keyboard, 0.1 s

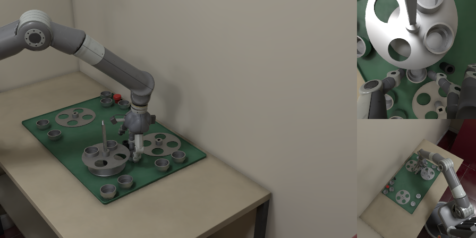R -166 953 1445, -14 99 -2, -28 -2 96, 56, tips 0 -41 176, 30 122 160, 0 38 178, -30 122 160. Base. Camera 999, 0 49 87, 100 0 0

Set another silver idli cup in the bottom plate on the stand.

> x10 thumb 0 2 0 middle 0 -2 0
